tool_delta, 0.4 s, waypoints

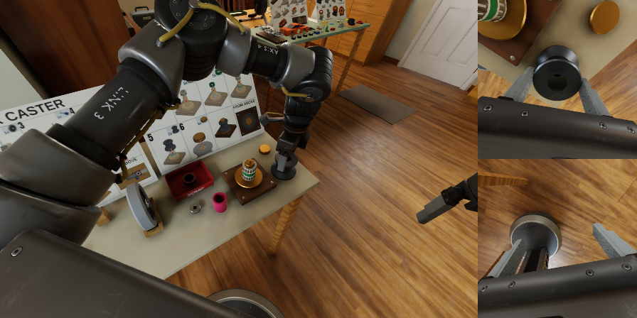R 414 349 146, 0 100 0, 95 0 -31, 110. L 150 451 406, 0 100 0, 53 0 85, 72. Base. Head 18 48. Camera 1288, 0 74 67, 100 0 0

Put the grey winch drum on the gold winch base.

R500500501 L500500460500500501490 B500500500 E500500
